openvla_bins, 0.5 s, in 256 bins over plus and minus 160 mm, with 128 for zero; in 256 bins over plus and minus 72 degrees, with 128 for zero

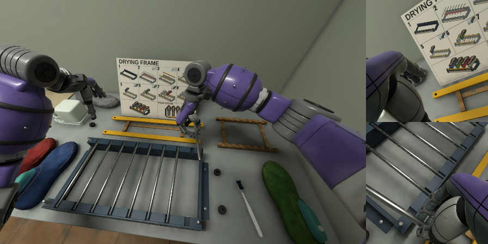R 47 42 511, 48 71 52, -88 40 26, 5, tips 16 36 124, 24 56 126, 7 56 126, -11 43 56. L -310 -63 484, 0 66 75, 13 75 -65, 96, tips 15 12 123, 21 -106 124, 4 -106 125, -12 -107 122. Base. Head -7 49. Camera 551, 0 -66 -75

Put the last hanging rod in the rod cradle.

112 211 85 142 135 135 0 128 128 128 128 128 128 128 128 128 128 128 128 128 128 128 128 128 128 255 128 128 128 128 128 128 128 128 128 128 128 128 128 128 128 128 128
